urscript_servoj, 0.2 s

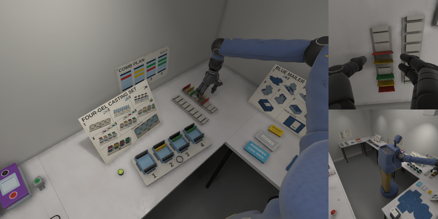R joints 108 58 -128 86 -69 11 28, 770 -599 98, -1 1 -100, 2 100 1, 88, tips 0 -56 176, 15 54 178, -15 55 178. Torso joints 726. Base. Camera 196 169 1001, 51 -38 -77, -55 -83 5
servoj([1.8924, 1.0190, -2.2416, 1.5080, -1.1956, 0.1960, 0.4925])
rq_move(108)
set_thumb([0.000, -0.056, 0.176])
set_index([0.015, 0.054, 0.178])
set_middle([-0.015, 0.055, 0.178])
set_torso([0.726])
set_base([0.000, 0.000, 0.0000])

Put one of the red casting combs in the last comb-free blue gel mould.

servoj([1.8713, 1.0191, -2.2400, 1.5053, -1.1763, 0.1773, 0.4953])
rq_move(107)
set_thumb([0.000, -0.055, 0.176])
set_index([0.015, 0.055, 0.178])
set_middle([-0.015, 0.054, 0.178])
set_base([0.000, 0.000, -0.0003])
